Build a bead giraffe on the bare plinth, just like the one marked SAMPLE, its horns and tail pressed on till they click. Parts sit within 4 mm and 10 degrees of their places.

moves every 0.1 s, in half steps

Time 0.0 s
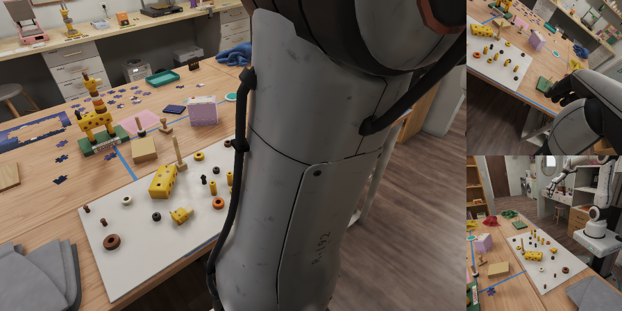C539 R586572358500600500449500586136t521485675i530648677m506649678r482650673l460647646e516498288

R498500500
B499496500
B495487500
B490474500
R504500500 B485462500
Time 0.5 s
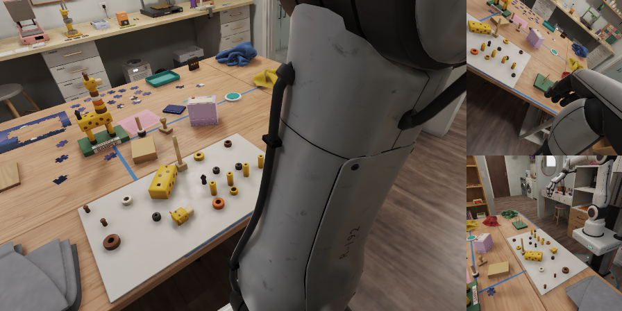C539 R594572360500600500449500586136t521485675i530648677m506649678r482650673l460647646e522498289

B481453500
B479447501
B478444501
B478444500
B480449500
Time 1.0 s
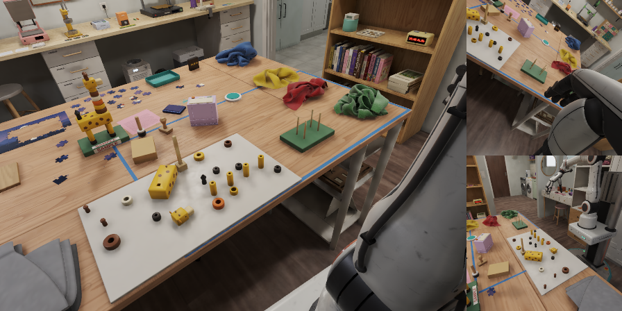C539 R626572365500600500449500586136t521484675i530648677m506649678r482650673l460647646e552498294

B483456501
B487465501
B491477500
B496489500
hold
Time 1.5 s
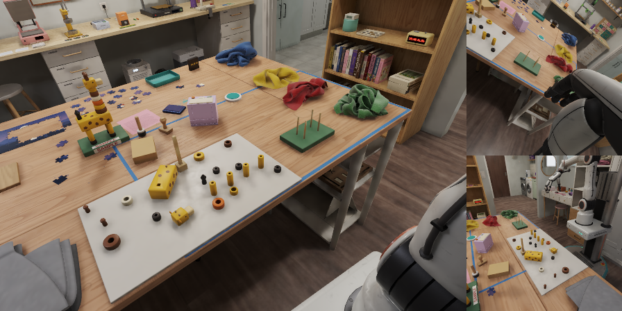C539 R640572367499600500448500586136t521484675i530648677m506649678r482650673l460647646e569498297

hold
hold
hold
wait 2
R498498500
hold
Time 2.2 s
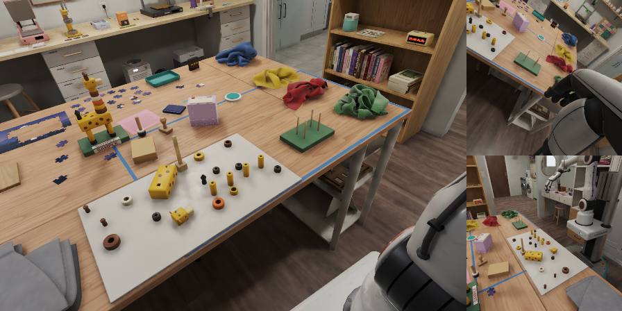C539 R639572368500600500448500586136t521484675i530648677m506649678r482650673l460647646e569498297

Re500514500
R498498500e498524500
Re498528500
Re500530500
Re500536500
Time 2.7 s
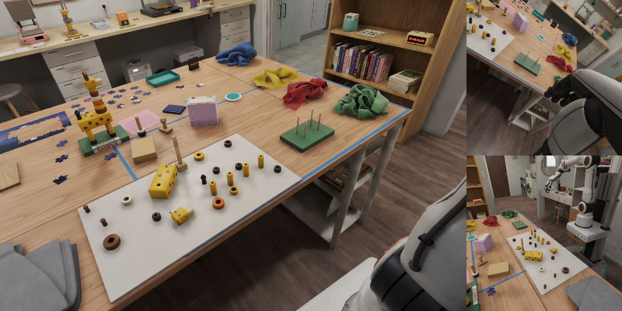C539 R639572368500600500448500586136t521484675i530648677m506649678r482650673l460647646e569504296

Re502540500
Re502542500
Re504540502
Re504540502
Re504538502
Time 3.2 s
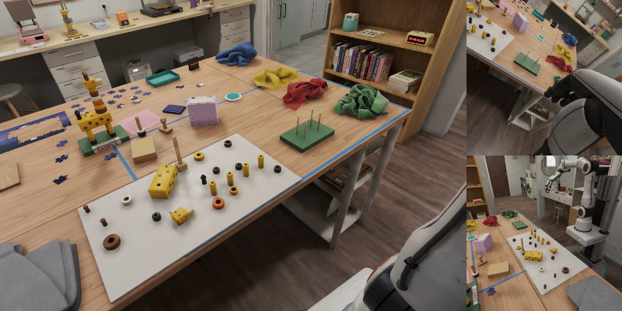C539 R639572368500600500448500586136t521484675i530648677m506649678r482650673l460647646e569515297

Re504536502
R498500500e506532502
Re504528502
Re504520502
hold
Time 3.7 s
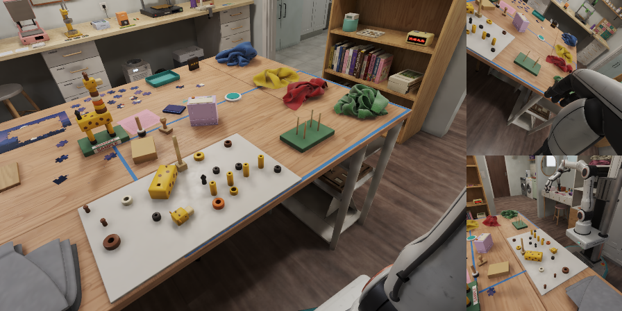C539 R639572368500600500448500586136t521484675i530648677m506649678r482650673l460647646e570523297

R498502500
hold
hold
hold
R487496511500502500500t500504501i500496501m500496500r500496500l500497502
R470494522500506500500t500510501i500490501m500490500r500490500l500493504
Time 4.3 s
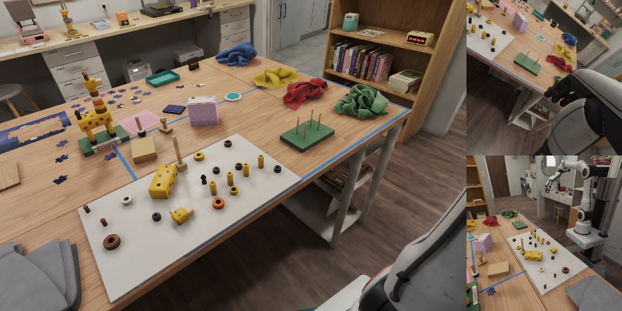C539 R639572368500600500449500586136t521486676i530647677m506648678r482649673l460646646e569523297

R445500538500510500500t500511501i500488501m500488500r500488500l500492504
R428508552502512500500t500512500i500489500m500488500r500488500l501492504
R415512563502514500500t500512500i500489500m500488500r500488500l501493503
R411512565504516500500t500512500i500490500m500488500r500488500l500493503
R407512565504518500500t500513500i500490500m500488500r500488500l500492503
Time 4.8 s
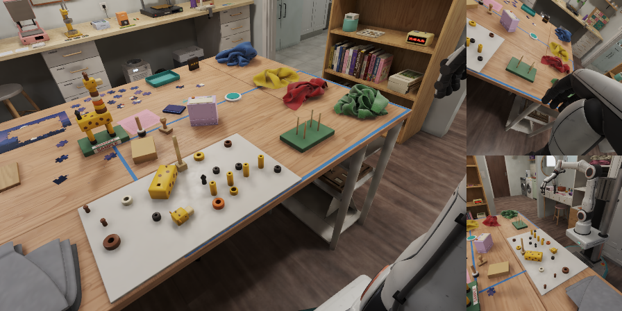C539 R620574382499600499460501592100t521506677i530627678m506628678r482628673l461633653e558522291

R405514563504518500500t500512500i500490500m500488500r500488500l500493503
R405514557506516500500t500510500i500490500m500488500r500488500l500490501
R402512552506516500500t500510500i500489500m500488500r500488500l500487501
R400512548506516500500t500509500i500489500m500488500r500488500l500490499
R396512544506516500500t500509500i500488500m500488500r500488500l500490500
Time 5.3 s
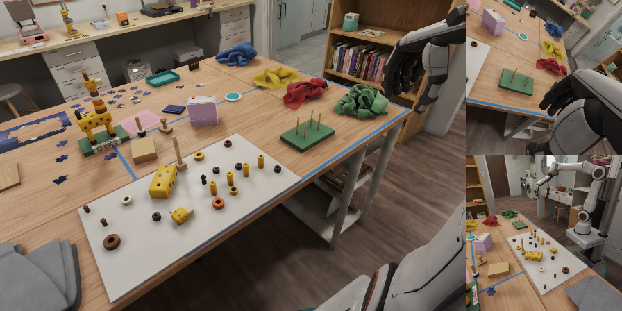C539 R594578397500600499475501597064t521523677i530610678m506608678r482608673l461616655e553523280

R393514538506516500500t500509500i500487500m500488500r500488500l500489500
R395512532506516500500t500509500i500487500m500489500r500489500l500488500
R394514526506516502500t500510500i500493500m500495500r500495500l500489500
R388514521504516502500t500499500m500499500r500497500l500495500
R388512515504516500500t500503499i500495499m500497499l500495500
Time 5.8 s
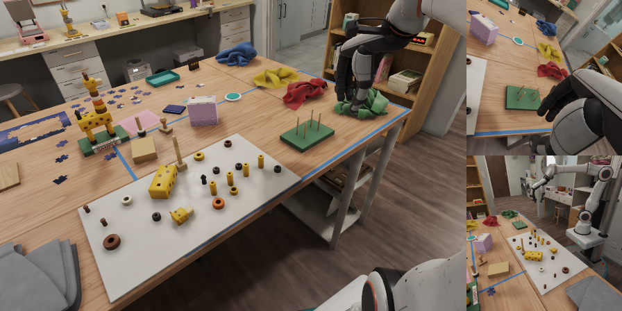C539 R565582405500600501491499600038t521535677i530594678m506595678r482594673l461599655e557525271

R389512509504514500500t500502500i500498500m500498500l500498500
R387514507504514502500t500505500l500498500
R393514505502514502500t500504500i500501500
R395514506502514502500t500504499i500498499m500499499
R401512506502512504500t500502500i500501500m500500499
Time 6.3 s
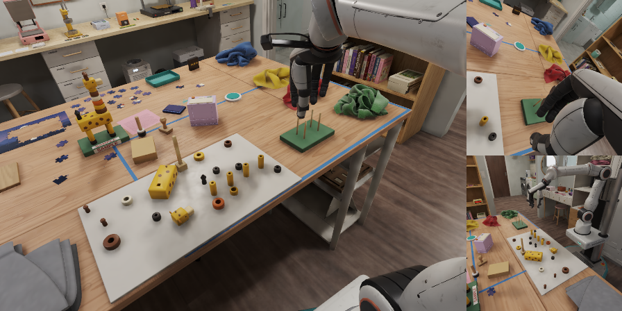C539 R538585407501600502504497600032t522539676i530592678m506593678r482593673l460597655e566525273

R421510504502510504500i500501500m500501500
R452508502500506502500m500501501
R476502502500502502500
hold
R502500498
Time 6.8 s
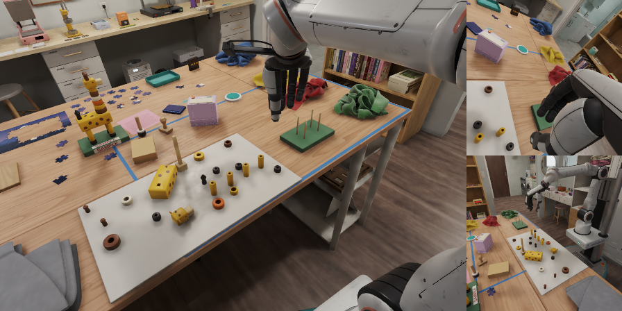C539 R523587408501600503511496599031t522540676i530592678m506593678r482593673l461597655e567524278

R502500498
hold
hold
R502500500500502500500
R502508500
R504534500500504500500
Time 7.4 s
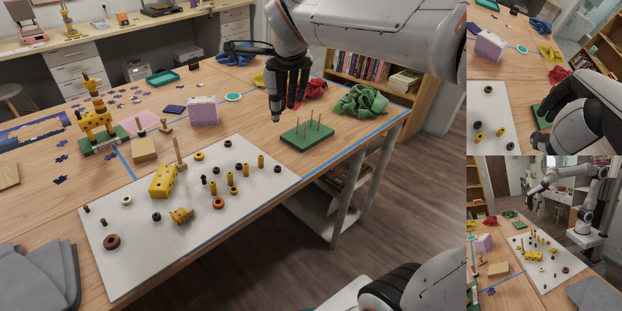C539 R523588408501600503512497599031t522540676i530592678m506593678r482593673l461597655e567524278

R506564502500506500500
R506584502500508500500
R506590500500508500500
R506594500500508500500
R506592502502508500500
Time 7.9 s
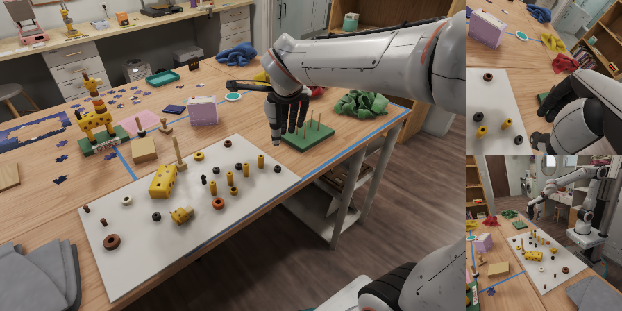C539 R524607408501600503518497598031t522540676i530593678m506593678r482593673l461597655e565523282

R504586500502508502500
R504574500500508502500
R504558500
R502540500
R500518498
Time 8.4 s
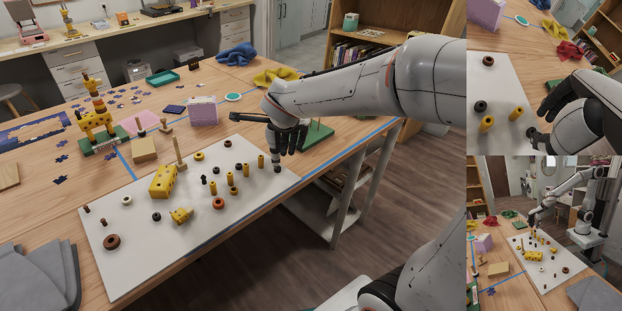C539 R525628409500600502524498597031t522540676i530593678m506593678r482593673l461597655e562522288

hold
R500498500
hold
hold
R502508500502502498500
R502520500
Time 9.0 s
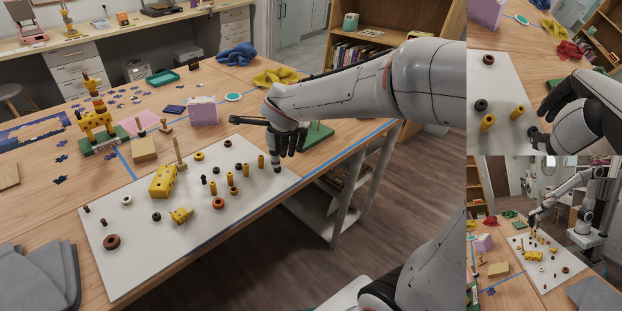C539 R525630409501600503524496597031t522540676i530593678m506593678r482593673l461597655e562522289

R500532500
R500538500
R502532498
R502522498
R502510498
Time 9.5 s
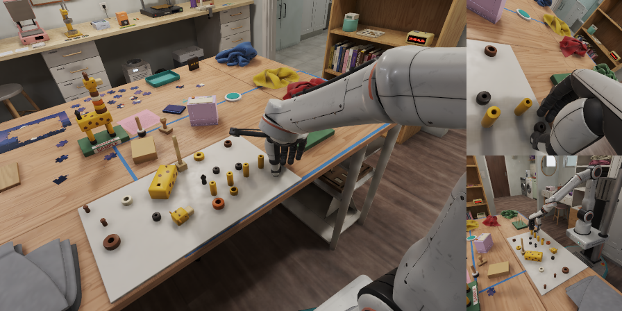C539 R525637409501600504524496597031t521540676i530593678m506593678r482593673l461597655e560522293

R502510498
hold
hold
Rt500503501i500496500m500495500r500495500l500494500
hold
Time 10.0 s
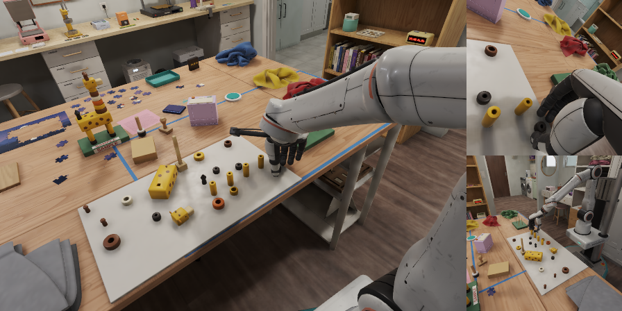C539 R525637409500600503524497597029t521541676i530592678m506592678r482592673l460595655e560522293

Rt500504500i500495500m500494500r500495500l501494500
R502510500t500506500i500495500m500494500r500495500l501494500
Rt500506500i500495500m500494500r500495500l500494500
Rt500507500i500495500m500494500r500495500l500494500
Rt500509499i500495500m500494500r500495500l500494500
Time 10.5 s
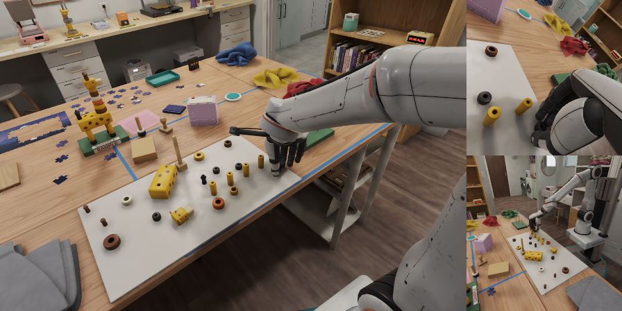C539 R525637409500600503524497597018t521543678i530583678m506582678r482583673l461585655e560522293

Rt501510499i500495500m500498500r500495500l500494500
Rt501506498i500495500m500500499r500494500l500494500
Rt501510498i500499500m500497499r500494500
Rt501515496i500496498m500495498
Rt502521494i499494497m500494498
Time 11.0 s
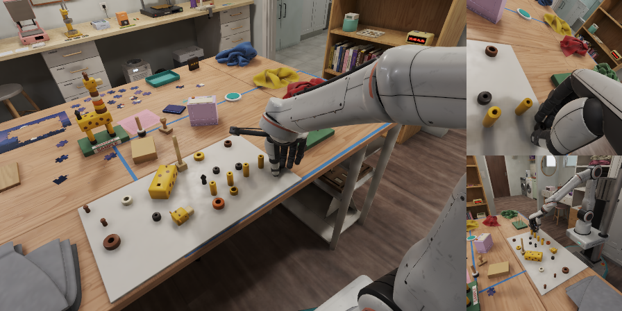C539 R525637409500600503524497597014t521544678i530580678m505580678r482575673l461577655e560522293

R504506500t502522494i499493497
R504494500
R506474504t501519495i500492497m501494497
R509448513i500490497m501492497
R522434528t500512496i500492497m501493497
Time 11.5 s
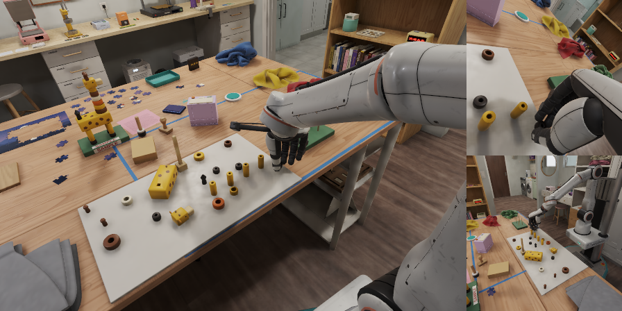C539 R526632410501600504524496597012t522547677i530581678m505581679r482574673l461577655e561522290

R536434551t500513496
R549442568
R554450575500500498500
R554452573t500516496
R554452573t500518495i499492497m500492497
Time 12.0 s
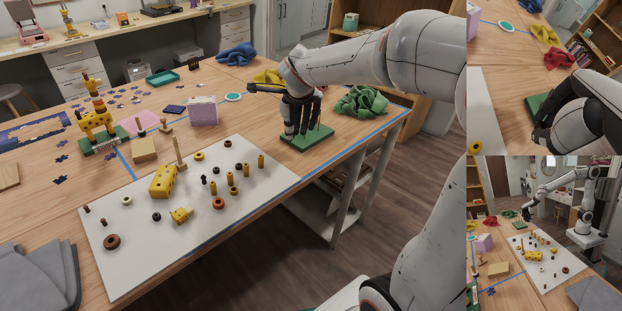C539 R537618425501600503524497597013t521547677i530581678m506581679r482574673l461577655e559522297

R556452577i499491497
R556454575
R556452575
R554452575
R552454572
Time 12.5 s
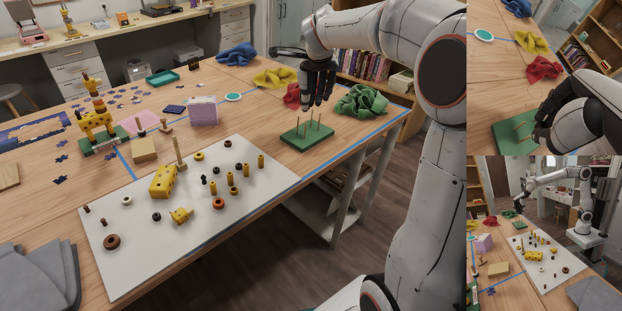C539 R553604449501600502524497597011t521548677i530580678m505581679r482574673l461577655e558524312

R551456568
R544466556504500498500
R529482538m501491495
R516492521
hold
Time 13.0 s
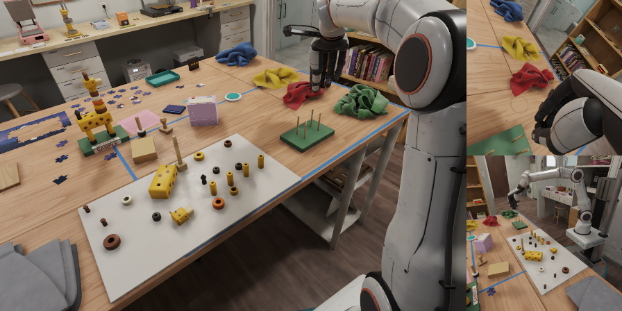C539 R562597462501600503524497597011t521548677i530579677m505581679r482574673l461577655e560528323

hold
Rt499512497i499495499m501492497
hold
Ri499494498
hold
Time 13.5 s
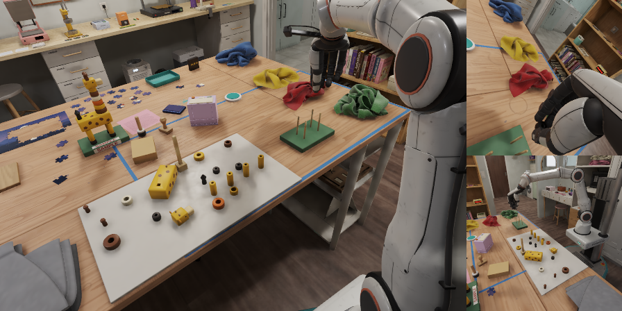C539 R563597462502600504524496597012t521547677i530580678m505581679r482574673l461577655e560528323

R500498496
hold
hold
hold
R498514498
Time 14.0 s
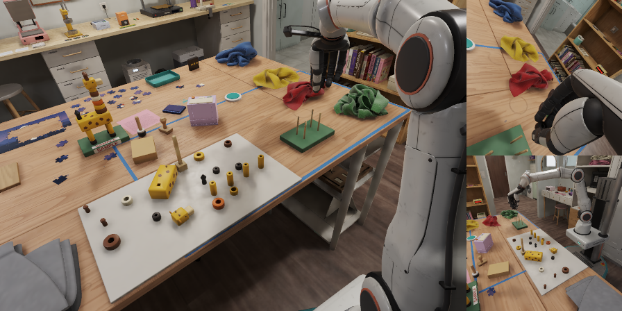C539 R563597462502600504524496597012t521547677i530580678m505581679r482574673l461577655e560528323

R498532500
R498552500498500502500t500513496
R498560500
R498554500
R498536500m502491496
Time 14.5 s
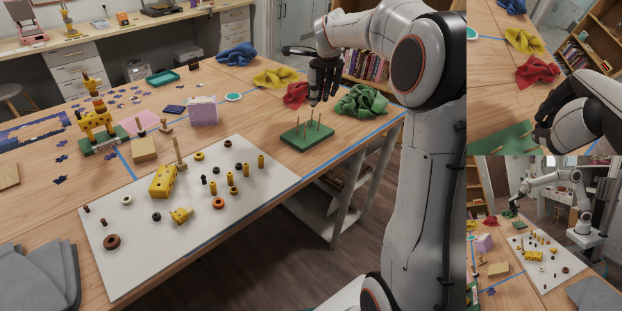C539 R562611462501600503524497597012t521547677i530580678m505581679r482574673l461577655e560529325

R498518498t499512497
hold
Rm500492497
hold
hold
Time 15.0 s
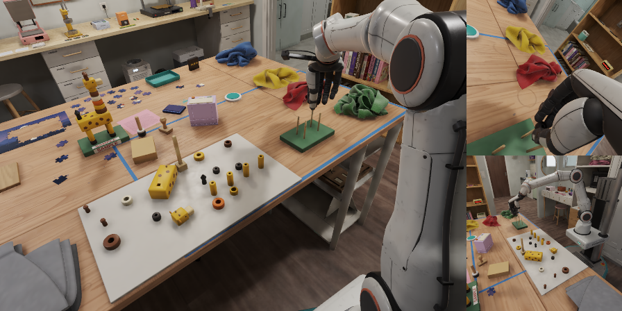C539 R562613462501600503524497597012t521547677i530580678m505581679r482574673l461577655e560529326

hold
R500508500
R500518500502498498500
R500524500
R500524498502500498500
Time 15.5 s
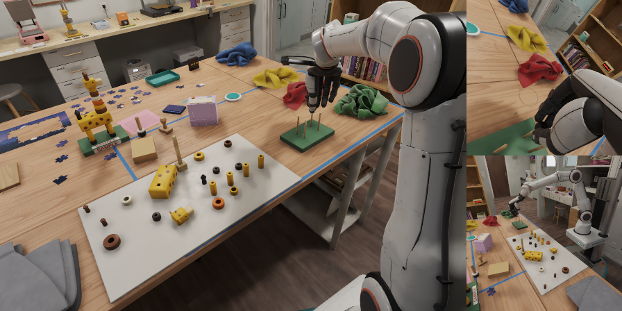C539 R562616463502600504523496597012t521547677i530580678m505581679r482574673l461577655e560529326

R500538498
R502550498m501492496
R502558498t500514496m501491496
R500558500t500513497m501492496
R500548498
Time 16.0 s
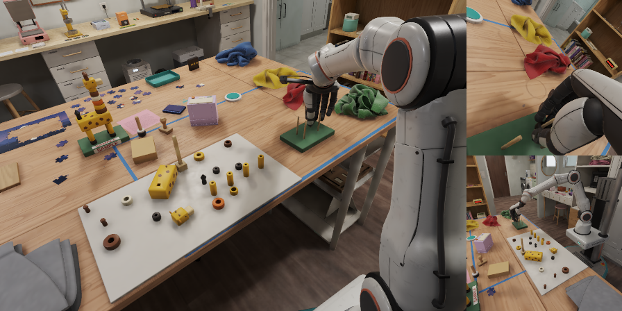C539 R561631463502600504523496597012t521547678i530579678m505581679r482574673l461577655e559531330

R502530498
R502514498t499515496i499494498m501492496
Rt499513496i499495498
Rt499515496i499494498
Rt499516495
Rt500513496i499495498m501494497
Rt500504499i500498499m500498499
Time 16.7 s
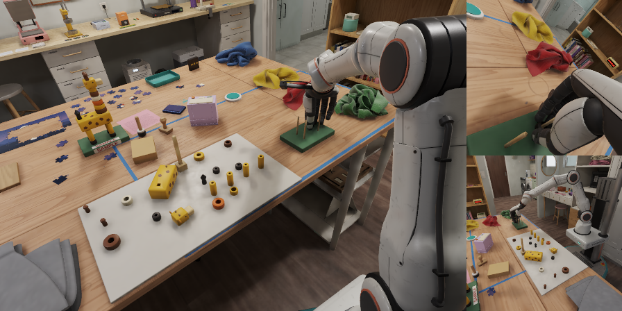C539 R562634463502600504523496597012t521547677i530579678m505580678r482574673l461577655e559531331

Rt500499500i500501500m500501500r500501500l500501500
Rt500498500i500501500m500501500r500502500l500502500
Rt500498500i500502500m500502500r500503500l500503500
Rt500497500i500502500m500502500r500503500l500503500
Rt500495500i500506500m500507500r500507500l500507500
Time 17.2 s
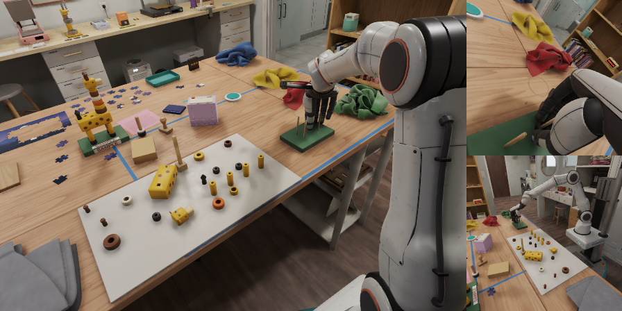C539 R562634463502600504524495597017t521545677i530582678m505583679r482577673l461580655e559531331

Rt500493500i500508500m500508500r500510499l500508500
Rm501506499r500511500l501509500
Rt500495500r500508500l500509500
R498498496t500497500m501500500
R500486496
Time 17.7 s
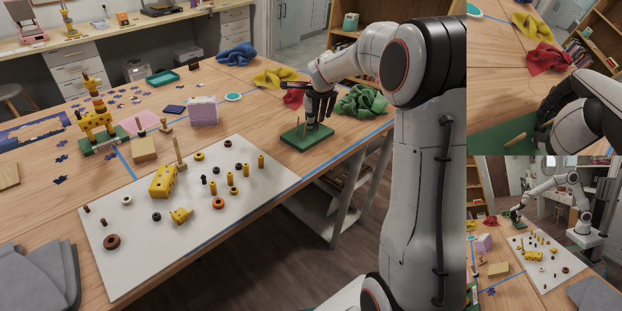C539 R562634463502600504523495597028t521541676i530590678m506591678r482590673l461592655e559531331

R500470498
R500448500t500502500
R500434498t500503500
R500426498t500503500
R500426498
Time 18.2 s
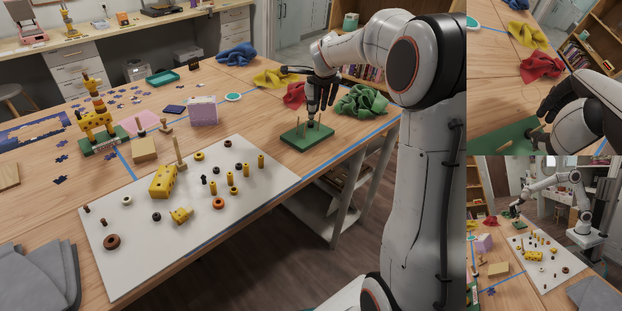C539 R562620463502600505524495597027t521542676i530590678m506590678r482591672l461594655e560529327

R500446498
R500460498
R500480498
hold
hold
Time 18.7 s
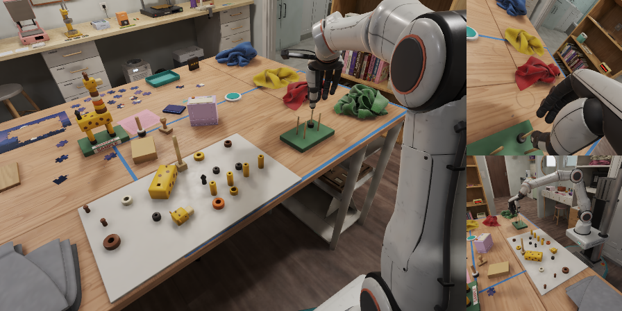C539 R562611463502600504524495597026t522542676i530590678m506590678r482591672l461594655e560528325

hold
Rt500494502i500508503m500503501r500499500
Rt499477504i501526505m500518503r501484489l502494498
Rt500462502i503545501m501539502r503465462l508472482
Rt500453497i503545496m502544500r503470440l511460455
Rt501465495i502530495m503530499r502488444l506473441
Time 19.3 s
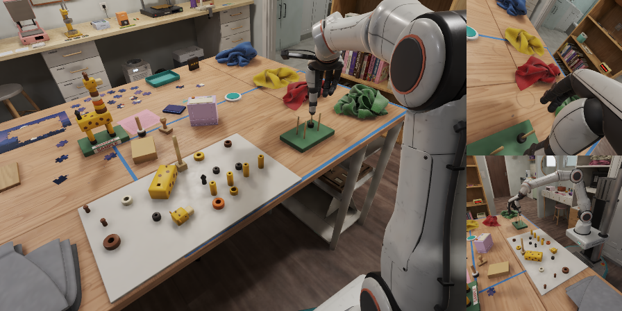C539 R562611463502600504524495597108t521503679i533636680m507628681r485556631l469562633e560529325

Rm502521497r500502469l502492456
Rt500494498r500504488
Rr500500493l500502493
R500496498t500502501i500497501m500498500l500501495
R496482496t500507502i500491501m500491500
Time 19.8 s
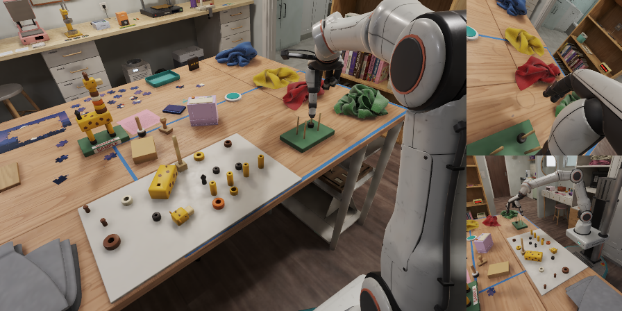C539 R562611463502600504524495597136t521485675i534647678m509648678r486557595l470555586e560528325

R489468491t500513501i500488500m500489499
R462476471t500512500i500491499m500489499r500500499
R436496451t500509500i500491499m500488500
R419514439i500488500m500487500
R415524437498500502500t500503498i500487500m500488500
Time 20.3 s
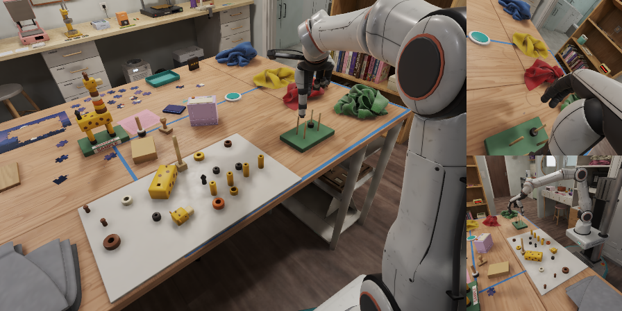C539 R549609454502600505524495597106t521500677i533628678m509628678r486557594l470555585e557526316

R415528437t500509499i500487500m500488500
R413528435t500512500i500488500m500488500
R415526435t500513500i500488500m500488500
R415528435t500513500i500488500m500488500
R415528435t500511500i500488500m500489500
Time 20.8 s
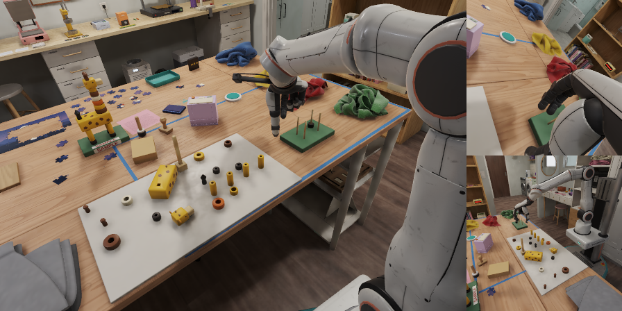C539 R527616436502600505524495597069t521517676i533607678m509608678r486557594l470555585e555524306

R415528437t500511500i500488500m500489500
R413530437496498502500t500510500i500490500m500489500
R415530437t500510500i500495500m500496500
R421526439498500504500t500510500i500497500m500496500
R428524444t500510500m500497500
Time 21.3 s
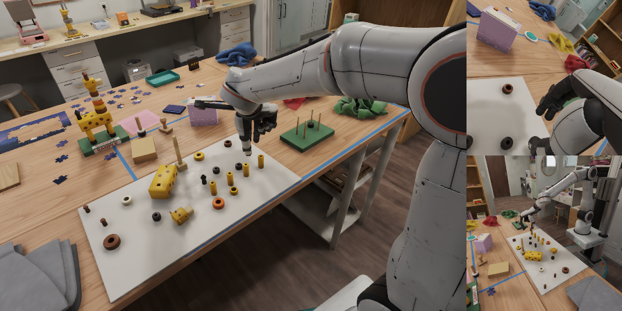C539 R506623421502600504524495597042t521532676i533594678m509596678r486557594l470555585e553523303

R447526462t500501500i500497500r500500499l500500499
R472528478t499500500i500499500r501500500l501500500
R489518491t500501500r500500501l501500500
Rt500507499i500498499m500498499r500500499l500500499
Rt500502500i500501500m500500501r499500500l500500501
